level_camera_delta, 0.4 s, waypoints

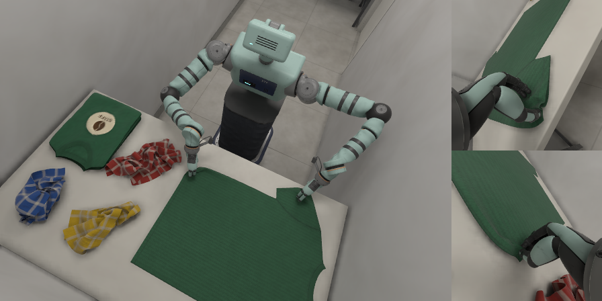R -39 1065 425, 0 100 0, -8 0 -100, 0, tips 14 36 100, 17 49 104, 4 49 103. L 456 1065 333, 0 100 0, 70 0 71, 37, tips 13 -14 104, 18 -64 105, 4 -64 105. Base. Camera 1898, 9 89 45, 99 -10 0

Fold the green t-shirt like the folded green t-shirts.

R500500500t503525486i500477490m500488496 L500502500500500500488t500494500i500507500m500508500
